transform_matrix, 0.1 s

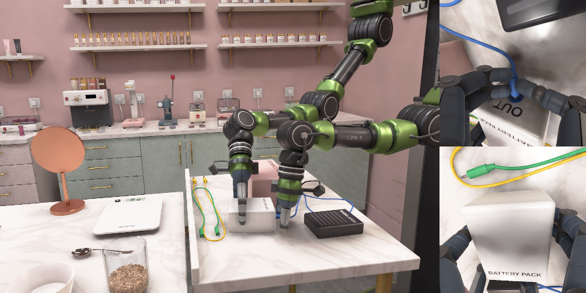R 750 -71 39, 6 10 -99, -47 -88 -12, 85, tips 0 -53 145, 12 49 147, -12 49 147. L 653 -21 20, -19 -43 -88, 57 69 -45, 3, tips 0 11 127, 12 -9 130, -12 -8 131. Base. Camera 1125 576 401, -43 -87 -24, -89 45 -3
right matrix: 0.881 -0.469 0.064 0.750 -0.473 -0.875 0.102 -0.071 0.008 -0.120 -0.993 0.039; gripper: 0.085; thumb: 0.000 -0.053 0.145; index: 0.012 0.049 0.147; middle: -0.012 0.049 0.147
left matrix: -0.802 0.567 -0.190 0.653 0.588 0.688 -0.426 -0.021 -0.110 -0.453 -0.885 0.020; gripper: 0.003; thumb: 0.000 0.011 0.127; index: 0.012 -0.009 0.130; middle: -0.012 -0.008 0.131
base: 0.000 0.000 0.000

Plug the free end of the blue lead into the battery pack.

right matrix: 0.885 -0.462 0.056 0.744 -0.465 -0.879 0.108 -0.070 -0.001 -0.122 -0.993 0.034; gripper: 0.070; thumb: 0.000 -0.019 0.142; index: 0.012 0.018 0.143; middle: -0.012 0.018 0.143
left matrix: -0.800 0.571 -0.182 0.659 0.587 0.687 -0.429 -0.024 -0.120 -0.450 -0.885 0.024; gripper: 0.000; thumb: 0.000 0.004 0.123; index: 0.012 -0.001 0.126; middle: -0.012 -0.001 0.126
